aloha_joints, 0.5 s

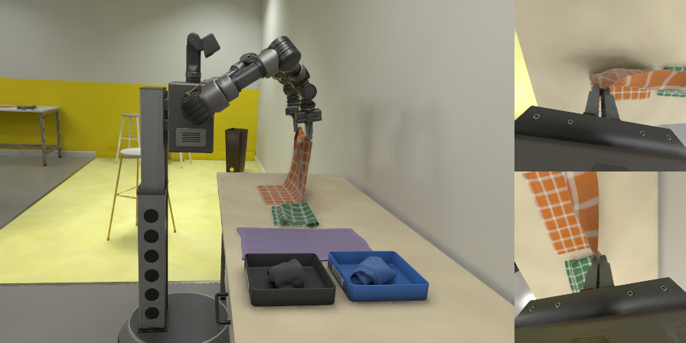R joints 126 -1 -123 87 -50 28 -87, 572 4 1135, 16 14 -98, 99 -1 16, 2. L joints 127 34 -125 96 -66 23 -44, 578 288 1132, 14 -6 -99, -27 -96 3, 6. Torso joints 780. Base. Camera 56 -1819 1385, 15 96 -22, 99 -14 5
[2.211, 0.585, -2.183, 1.683, -1.149, 0.410, -0.772, 0.06, 2.203, -0.012, -2.138, 1.522, -0.865, 0.491, -1.518, 0.02, 0.780, 0.000, 0.000, 0.000]

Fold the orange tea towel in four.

[2.080, 0.520, -2.206, 1.519, -1.081, 0.345, -0.844, 0.05, 2.090, -0.069, -2.223, 1.364, -0.823, 0.447, -1.606, 0.00, 0.781, 0.000, 0.000, 0.000]
